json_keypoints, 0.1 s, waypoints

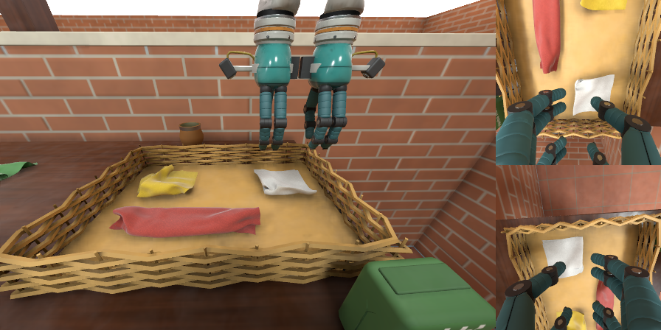R 513 -132 154, 1 -1 -100, -100 -1 -1, 37, tips 0 -27 146, 12 26 147, -12 26 147. L 509 -39 153, 1 0 -100, 100 1 1, 36, tips 0 27 146, 12 -26 147, -12 -26 147. Base. Head 0 29. Camera 199 0 260, 88 0 -48, 0 -100 0
{"right": {"points": [511.2, -131.3, 273.5, 540.9, -131.7, 153.9, 484.3, -132.3, 153.2], "thumb": [0.0, -27.5, 145.6], "index": [11.5, 26.2, 146.6], "middle": [-11.5, 26.2, 146.7]}, "left": {"points": [507.8, -38.6, 273.0, 537.2, -38.4, 153.3, 481.2, -39.2, 152.6], "thumb": [0.0, 27.0, 145.7], "index": [11.5, -26.3, 146.8], "middle": [-11.5, -25.8, 147.0]}, "base": [0.0, 0.0, 0.000], "head": [0.000, 0.499]}

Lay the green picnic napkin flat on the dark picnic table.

{"right": {"points": [512.6, -130.2, 280.5, 542.7, -129.8, 161.0, 486.3, -130.2, 160.1], "thumb": [0.0, -26.8, 145.6], "index": [11.5, 25.7, 146.5], "middle": [-11.5, 25.7, 146.6]}, "left": {"points": [510.7, -35.9, 281.0, 540.1, -35.4, 161.3, 484.3, -36.2, 160.6], "thumb": [0.0, 27.2, 145.7], "index": [11.5, -25.8, 146.7], "middle": [-11.5, -25.9, 147.0]}, "base": [0.0, 0.2, 0.001], "head": [0.000, 0.502]}
